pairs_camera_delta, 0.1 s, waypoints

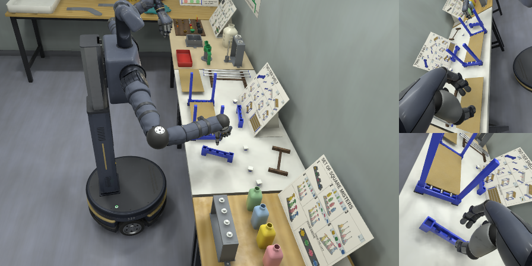R 97 35 1693, -8 77 63, 27 -59 76, 32, tips 15 23 124, 24 70 126, 6 70 125, -10 40 66, -21 39 60. L -231 -637 2141, -7 77 63, -64 -52 57, 28, tips 15 -26 124, 23 -68 125, 7 -68 126, -10 -40 66, -21 -39 60. Base. Camera 1222, 8 -77 -63

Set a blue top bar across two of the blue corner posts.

R: position x=+2 y=+23 z=+28 rotation rx=+0.2 ry=-0.5 rz=-0.7 grip=-1 thumb thumb_x=+0 thumb_y=+0 thumb_z=+0 index index_x=+0 index_y=+0 index_z=+0 middle middle_x=+0 middle_y=+0 middle_z=+0 ring ring_x=+0 ring_y=+0 ring_z=+0 little little_x=+0 little_y=+0 little_z=-2 | L: position x=-1 y=+0 z=+0 rotation rx=+0.1 ry=-0.2 rz=+0.7 grip=-1 thumb thumb_x=+1 thumb_y=+0 thumb_z=+0 index index_x=+0 index_y=+0 index_z=+0 middle middle_x=+1 middle_y=+0 middle_z=+0 ring ring_x=+0 ring_y=+0 ring_z=+0 little little_x=+1 little_y=+0 little_z=-1 | base forward=+0 left=+0 turn_left=+0.0
